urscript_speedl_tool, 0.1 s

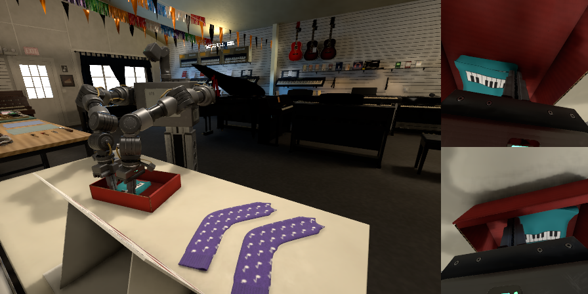R -470 429 792, 7 100 -2, 34 0 94, 2. L -377 432 758, -15 99 5, -34 0 -94, 3. Base. Camera 1254, -1 30 95, 100 2 0

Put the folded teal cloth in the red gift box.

speedl(in_tool([0.003, -0.010, 0.003, 0.00, 0.00, 0.00]), a=5) # right
rq_move(255) # right
speedl(in_tool([0.000, 0.000, 0.000, 0.00, 0.00, 0.00]), a=5) # left
rq_move(251) # left
set_base([0.000, 0.000, 0.00])
